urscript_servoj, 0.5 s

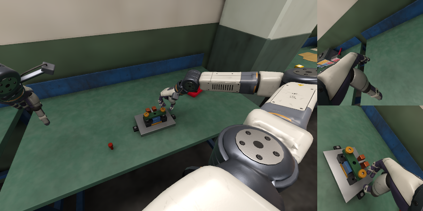R joints 86 101 -100 117 75 -40 14, 430 -460 98, 0 0 -100, 99 14 0, 29, tips 15 24 125, 23 69 125, 6 66 124, -10 41 66, -21 39 60. L joints 82 14 -66 88 46 -96 62, 624 -4 253, 0 0 -100, -100 0 0, 96, tips 15 12 123, 21 -106 124, 4 -106 125, -13 -107 122, -28 -104 102. Torso joints 719. Base. Head -46 43. Camera 106 -62 586, 51 -52 -68, -72 -69 0
servoj([1.4945, 1.7550, -1.7520, 2.0493, 1.3104, -0.7003, 0.2525]) # right
rq_move(177) # right
set_thumb([0.015, 0.024, 0.125]) # right
set_index([0.023, 0.069, 0.125]) # right
set_middle([0.006, 0.066, 0.124]) # right
set_ring([-0.010, 0.041, 0.066]) # right
set_little([-0.021, 0.039, 0.060]) # right
servoj([1.4348, 0.2385, -1.1487, 1.5295, 0.8041, -1.6817, 1.0792]) # left
rq_move(0) # left
set_thumb([0.015, 0.012, 0.123]) # left
set_index([0.021, -0.106, 0.124]) # left
set_middle([0.004, -0.106, 0.125]) # left
set_ring([-0.013, -0.107, 0.122]) # left
set_little([-0.028, -0.104, 0.102]) # left
set_torso([0.719])
set_base([0.000, 0.000, 0.0000])
set_head([-0.8035, 0.7517])

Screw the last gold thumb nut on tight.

servoj([1.4805, 1.6456, -1.7337, 2.0984, 1.1546, -0.7494, 0.4810]) # right
rq_move(173) # right
set_thumb([0.016, 0.024, 0.125]) # right
set_index([0.023, 0.070, 0.125]) # right
set_middle([0.006, 0.070, 0.126]) # right
servoj([1.4324, 0.2460, -1.1462, 1.5320, 0.8060, -1.6782, 1.0760]) # left
set_head([-0.8026, 0.7507])
